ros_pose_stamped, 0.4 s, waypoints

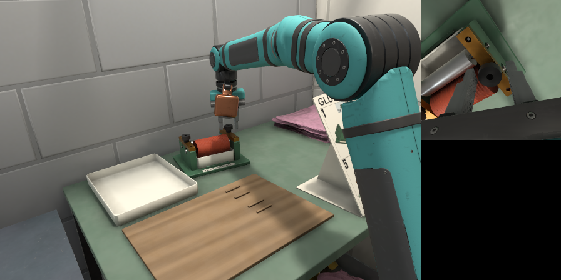R 804 -260 918, 0 1 -100, -65 -76 -1, 40. Base. Camera 59 404 1256, 74 -57 -36, -64 -77 -8
pose: {position: {x: 0.8040, y: -0.2599, z: 0.9179}, orientation: {x: -0.938, y: 0.346, z: 0.000, w: 0.004}}
gripper: {position: 0.0398}
base: {forward: 0.0000, left: 0.0000, turn_left: 0.000}

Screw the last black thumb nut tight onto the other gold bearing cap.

pose: {position: {x: 0.8036, y: -0.2592, z: 0.9181}, orientation: {x: -0.946, y: 0.324, z: 0.002, w: 0.001}}
gripper: {position: 0.0198}
base: {forward: -0.0001, left: -0.0001, turn_left: 0.000}
